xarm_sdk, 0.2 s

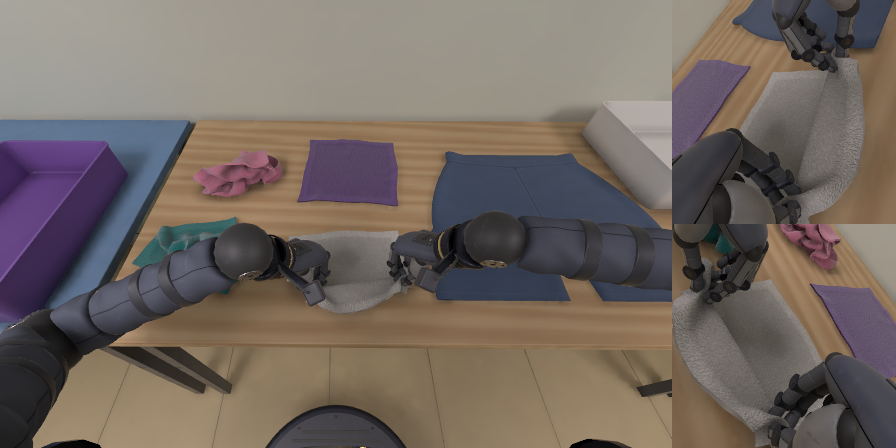R 400 -133 875, -12 -1 -99, 79 60 -10, 0, tips 17 44 122, 23 58 125, 5 59 125, -12 53 122, -28 55 110. L 385 44 868, -12 0 -99, -79 60 10, 0, tips 17 -41 123, 23 -56 126, 5 -55 125, -13 -50 122, -28 -52 109. Base. Head 0 52. Camera 126 0 1393, 62 0 -78, 0 -100 0
right.set_servo_cartesian([399.9, -133.2, 874.6, -174.2, -4.0, 126.7])
right.set_gripper_position(0)
right.move_thumb(17.1, 43.5, 122.0)
right.move_index(22.7, 57.9, 125.4)
right.move_middle(4.7, 59.0, 125.1)
right.move_ring(-12.1, 53.1, 121.6)
right.move_little(-27.7, 54.5, 109.6)
left.set_servo_cartesian([385.4, 43.9, 867.9, 174.2, -4.1, -126.8])
left.set_gripper_position(0)
left.move_thumb(16.6, -41.4, 122.7)
left.move_index(22.7, -56.4, 125.9)
left.move_middle(4.6, -55.3, 125.0)
left.move_ring(-12.6, -50.0, 122.1)
left.move_little(-27.8, -51.9, 109.2)
base.move(0.0, 0.0, 0.0)
head.move(-0.1, 51.7)

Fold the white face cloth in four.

right.set_servo_cartesian([416.0, -131.3, 881.6, -171.0, -5.6, 124.5])
right.move_thumb(19.0, 66.5, 110.0)
right.move_index(20.4, 41.1, 118.4)
right.move_middle(4.9, 50.1, 121.1)
right.move_ring(-12.1, 53.0, 121.6)
left.set_servo_cartesian([403.4, 44.9, 876.0, 170.6, -6.0, -124.5])
left.move_thumb(19.0, -66.6, 110.3)
left.move_index(20.0, -37.7, 117.9)
left.move_middle(4.4, -47.8, 121.7)
left.move_ring(-12.6, -49.7, 122.0)
left.move_little(-27.1, -52.0, 109.2)
head.move(-0.2, 51.6)
